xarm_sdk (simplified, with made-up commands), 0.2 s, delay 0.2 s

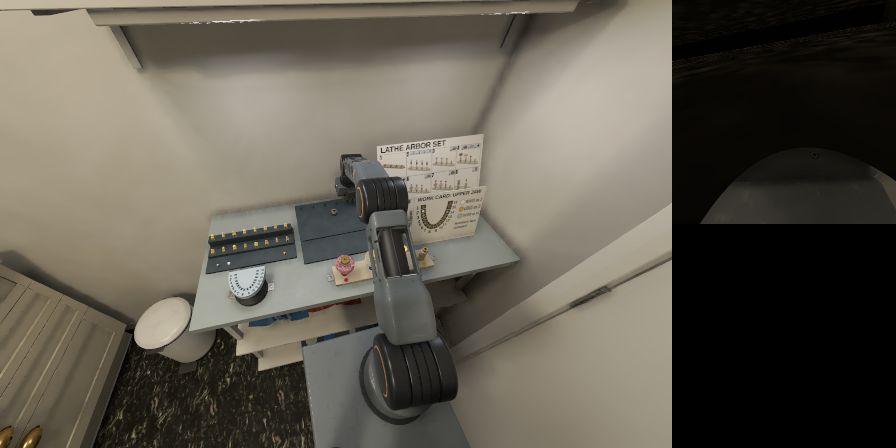R 695 -68 37, 20 0 -98, 0 -100 0, 11. Base. Camera 16 147 664, 65 -16 -75, -24 -97 0
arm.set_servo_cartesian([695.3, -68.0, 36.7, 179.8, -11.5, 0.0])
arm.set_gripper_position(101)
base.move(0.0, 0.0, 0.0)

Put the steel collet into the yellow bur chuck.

arm.set_servo_cartesian([680.4, -72.5, 83.9, 179.8, -11.5, 0.0])
arm.set_gripper_position(2)
